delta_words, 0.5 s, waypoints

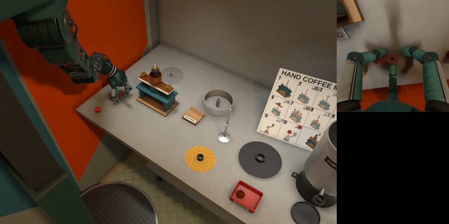R -266 1008 1001, 0 100 0, -98 0 -18, 38, tips 0 -26 153, 25 14 153, -23 13 152. Base. Camera 1774, -2 75 66, 100 2 0

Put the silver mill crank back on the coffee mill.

R right 0 close 28t500510500i491494500m508495500 B500500500
